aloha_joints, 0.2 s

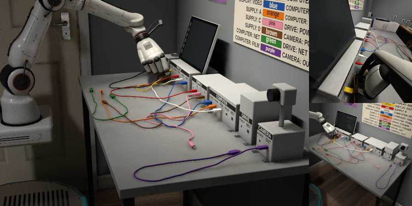R joints -19 22 92 -68 78 118, 712 50 829, 43 2 -90, -4 -100 -4, 0, tips 25 53 154, 26 79 156, 9 65 88, -14 62 79, -31 60 72. Torso joints 290. Base. Camera 189 -1816 1327, 23 92 -31, 97 -24 -1
[-0.325, 0.378, 1.612, -1.183, 1.360, 2.055, 0.00, 0.025, 0.053, 0.154, 0.026, 0.079, 0.156, 0.009, 0.065, 0.088, -0.014, 0.062, 0.079, -0.031, 0.060, 0.072, 0.290, 0.000, 0.000, 0.000]

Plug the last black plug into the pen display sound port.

[-0.320, 0.409, 1.558, -1.172, 1.415, 2.006, 0.00, 0.026, 0.060, 0.151, 0.027, 0.069, 0.150, 0.009, 0.065, 0.088, -0.014, 0.062, 0.078, -0.031, 0.060, 0.072, 0.290, 0.000, 0.000, 0.000]
